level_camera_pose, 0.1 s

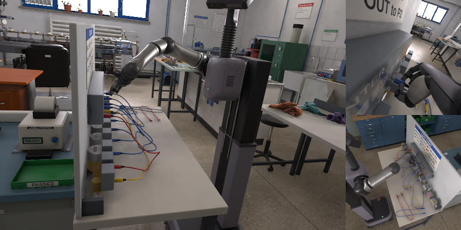R -277 318 1137, -49 87 -9, -19 0 98, 2, tips 14 28 90, 16 47 92, 5 38 53, -9 36 47. Base. Camera 1352, 3 32 95, 99 -10 0
R431580534451587491481500598002t500500500i500500500m500500500r500500500 B500500500

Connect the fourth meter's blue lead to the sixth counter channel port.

R429580534451587491481500598000t505521487i504479483
